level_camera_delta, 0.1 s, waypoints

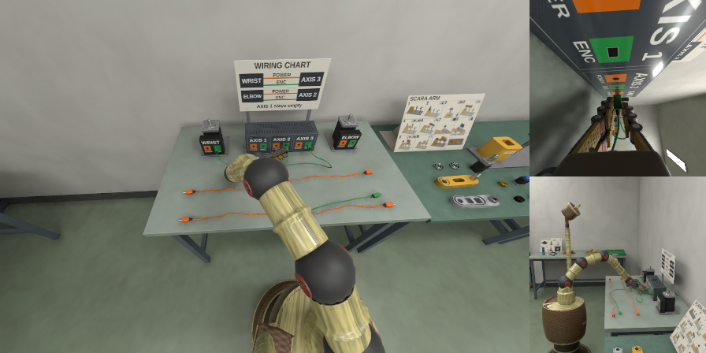R 96 647 642, 87 0 50, 0 -100 -1, 15. Camera 702, 0 80 60, 100 0 0

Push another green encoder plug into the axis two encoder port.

R500500504498501502485
